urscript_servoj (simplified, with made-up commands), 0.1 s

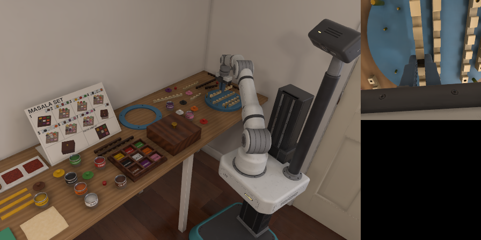R joints 121 58 54 0 68 52, -304 -617 938, 0 0 -100, -13 99 0, 11. Torso joints 509. Base. Camera 916 570 1859, -48 -66 -58, -82 57 5
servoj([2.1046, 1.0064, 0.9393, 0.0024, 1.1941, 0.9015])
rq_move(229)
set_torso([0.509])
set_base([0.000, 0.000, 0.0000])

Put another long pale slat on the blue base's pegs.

servoj([2.1049, 1.0090, 0.9431, 0.0028, 1.1876, 0.9026])
rq_move(254)
set_base([0.000, 0.000, 0.0001])
